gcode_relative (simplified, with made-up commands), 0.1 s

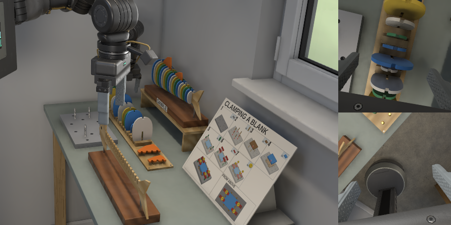R 581 -252 442, 0 0 -100, 0 -100 0, 110. L 339 705 144, -15 23 -96, 83 56 0, 104. Base. Camera 870 -1209 835, -16 92 -37, 98 19 7

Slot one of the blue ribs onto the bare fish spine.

T2 G91 G1 X-0.4 Y0.3 Z-16.7
